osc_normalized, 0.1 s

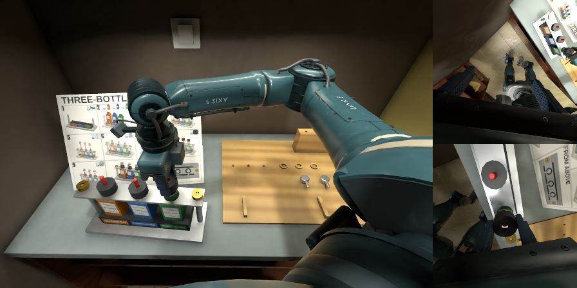R 400 -125 176, 1 0 -100, 77 -64 0, 41. L 331 253 542, 0 0 -100, 0 -100 0, 110. Base. Head -35 41. Camera 98 -48 549, 61 -43 -66, -58 -82 0

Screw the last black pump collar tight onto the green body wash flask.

[-0.001, -0.001, -0.009, 0.000, 0.000, 0.000, 0.40, 0.000, 0.000, 0.000, 0.000, 0.000, 0.000, -1.00, 0.000, 0.000, 0.000, 0.000, 0.000]
